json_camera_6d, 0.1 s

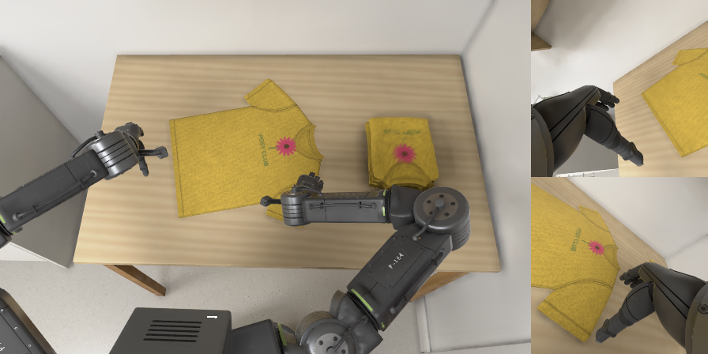R 96 51 1123, 3 41 91, 34 -86 37, 81, tips 13 -10 103, 18 89 104, 3 90 105, -11 90 102, -24 88 86. L -272 -54 940, 4 41 91, 26 88 -40, 81, tips 13 10 103, 18 -89 104, 3 -90 105, -11 -90 102, -24 -88 86. Base. Camera 1952, -4 -41 -91
{"right": {"position": [0.096, 0.051, 1.123], "rotation": [-0.939, -0.300, 0.168, 0.343, -0.862, 0.375], "gripper": 0.081, "thumb": [0.013, -0.010, 0.103], "index": [0.018, 0.089, 0.104], "middle": [0.003, 0.090, 0.105], "ring": [-0.011, 0.090, 0.102], "little": [-0.024, 0.088, 0.086]}, "left": {"position": [-0.272, -0.054, 0.940], "rotation": [0.964, -0.256, 0.077, 0.265, 0.876, -0.404], "gripper": 0.081, "thumb": [0.013, 0.010, 0.103], "index": [0.018, -0.089, 0.104], "middle": [0.003, -0.090, 0.105], "ring": [-0.011, -0.090, 0.102], "little": [-0.024, -0.088, 0.086]}, "base": [0.000, 0.000, 0.000]}

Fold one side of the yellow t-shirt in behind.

{"right": {"position": [0.097, 0.052, 1.127], "rotation": [-0.939, -0.301, 0.168, 0.343, -0.862, 0.375], "gripper": 0.072, "thumb": [0.013, -0.001, 0.104], "index": [0.018, 0.080, 0.105], "middle": [0.003, 0.080, 0.105], "ring": [-0.010, 0.081, 0.102], "little": [-0.024, 0.081, 0.090]}, "left": {"position": [-0.269, -0.048, 0.953], "rotation": [0.978, -0.202, 0.053, 0.206, 0.889, -0.409], "gripper": 0.072, "thumb": [0.013, 0.001, 0.104], "index": [0.018, -0.080, 0.105], "middle": [0.003, -0.080, 0.105], "ring": [-0.011, -0.080, 0.102], "little": [-0.024, -0.081, 0.090]}, "base": [0.000, 0.000, 0.000]}
